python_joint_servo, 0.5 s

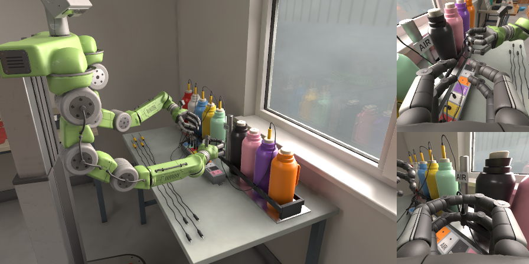R joints -20 -9 44 50 106 -36 1, 621 131 186, 64 77 -1, 77 -64 0, 0, tips 18 -5 129, 18 4 129, -18 10 129, -18 -10 129. L joints 38 -16 68 49 107 -120 45, 543 267 219, 53 -74 -42, -83 -54 -9, 21, tips 19 18 147, 18 -19 147, -18 -18 146, -18 18 146. Torso joints 688. Base. Camera 234 -1089 791, 22 89 -39, 97 -24 -1
right.servo_j([-0.341, -0.155, 0.776, 0.864, 1.856, -0.629, 0.012])
right.gripper.move(0.000)
right.move_thumb(0.018, -0.005, 0.129)
right.move_index(0.018, 0.004, 0.129)
right.move_middle(-0.018, 0.010, 0.129)
right.move_ring(-0.018, -0.010, 0.129)
left.servo_j([0.658, -0.274, 1.190, 0.862, 1.862, -2.087, 0.781])
left.gripper.move(0.021)
left.move_thumb(0.019, 0.018, 0.147)
left.move_index(0.018, -0.019, 0.147)
left.move_middle(-0.018, -0.018, 0.146)
left.move_ring(-0.018, 0.018, 0.146)
torso.move(0.688)
base.move(0.000, 0.000, 0.000)

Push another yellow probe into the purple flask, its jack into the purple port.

right.servo_j([-0.533, 0.141, 0.516, 0.757, 1.991, -0.543, -0.179])
right.move_thumb(0.018, 0.014, 0.113)
right.move_index(0.018, -0.024, 0.103)
right.move_middle(-0.018, -0.020, 0.105)
right.move_ring(-0.018, 0.019, 0.104)
left.servo_j([0.801, -0.191, 1.152, 0.777, 1.752, -2.354, 0.702])
left.move_thumb(0.019, 0.019, 0.147)
left.move_index(0.018, -0.018, 0.147)
